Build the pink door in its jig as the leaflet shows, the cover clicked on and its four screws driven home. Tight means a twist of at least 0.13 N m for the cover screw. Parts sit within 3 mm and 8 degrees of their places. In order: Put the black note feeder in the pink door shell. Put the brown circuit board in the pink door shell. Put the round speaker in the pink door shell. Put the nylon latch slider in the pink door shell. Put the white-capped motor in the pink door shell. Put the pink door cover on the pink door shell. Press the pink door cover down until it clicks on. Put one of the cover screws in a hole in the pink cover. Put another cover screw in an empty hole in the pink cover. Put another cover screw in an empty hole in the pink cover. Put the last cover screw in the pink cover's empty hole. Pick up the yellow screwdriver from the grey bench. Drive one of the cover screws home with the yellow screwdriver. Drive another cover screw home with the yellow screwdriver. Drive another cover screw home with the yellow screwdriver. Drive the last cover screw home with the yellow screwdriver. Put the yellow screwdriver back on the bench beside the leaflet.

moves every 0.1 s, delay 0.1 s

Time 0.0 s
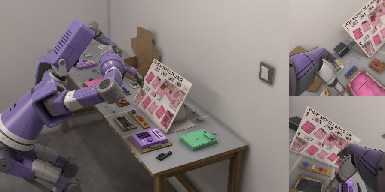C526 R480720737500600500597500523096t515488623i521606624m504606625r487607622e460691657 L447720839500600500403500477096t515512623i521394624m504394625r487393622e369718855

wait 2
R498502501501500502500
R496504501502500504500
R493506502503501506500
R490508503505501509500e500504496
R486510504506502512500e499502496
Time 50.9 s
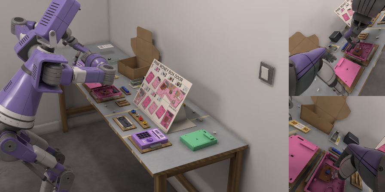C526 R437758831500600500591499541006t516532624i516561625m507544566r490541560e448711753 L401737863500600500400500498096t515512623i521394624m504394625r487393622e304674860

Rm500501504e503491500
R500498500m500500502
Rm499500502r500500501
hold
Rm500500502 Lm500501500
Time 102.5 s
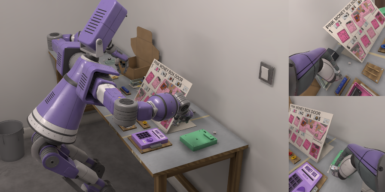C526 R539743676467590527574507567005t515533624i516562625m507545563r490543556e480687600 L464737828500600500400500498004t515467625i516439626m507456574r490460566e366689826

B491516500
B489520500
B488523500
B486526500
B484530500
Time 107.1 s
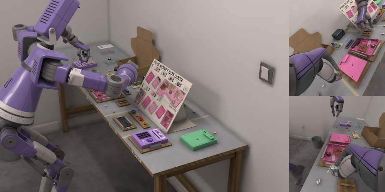C526 R448761809462590479465507593006t516533624i516562625m507545563r490543555e458714731 L400738874500600500400500498004t515467625i516439626m507456574r490460566e301689872

R487508539501485499500e486497556
R492505526500491499500
R496503513500495500500
hold
hold
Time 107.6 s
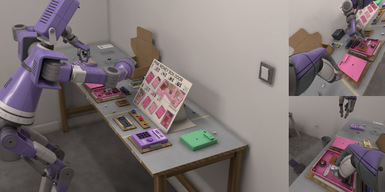C526 R444764824468590472447507584006t516533624i516562625m507545563r490543555e453713749 L400737874500600500400500498004t515467625i516439626m507456574r490460566e301689872

R500500500
R500501500500501499500
R500502501498501498500
R501504501495501496500
R501506501493501496500
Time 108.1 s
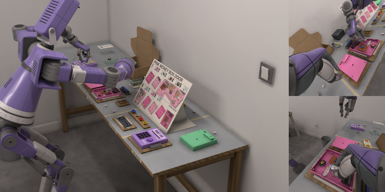C526 R444765824469590471448510585006t516533624i516562625m507545563r490543555e453713750 L400737874500600500400500498004t515467625i516439626m507456574r490460566e301689872

R501507501494501496500
R501508501496501497500
R500508500
R500505500
hold
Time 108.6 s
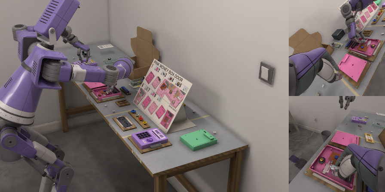C526 R444769824473589464450519584006t516533624i516562625m507545563r490543555e451713753 L400737874500600500400500498004t515467625i516439626m507456574r490460566e301689872

R500500500
hold
hold
R500502500
R500504500
R500504500
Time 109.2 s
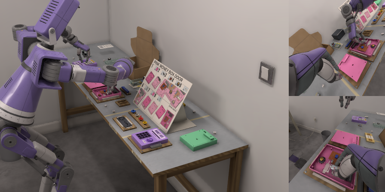C526 R444770824473589464450519584006t516533624i516562625m507545563r490543555e451713753 L400737874500600500400500498004t515467625i516439626m507456574r490460566e301689872

R500504500
hold
hold
hold
hold
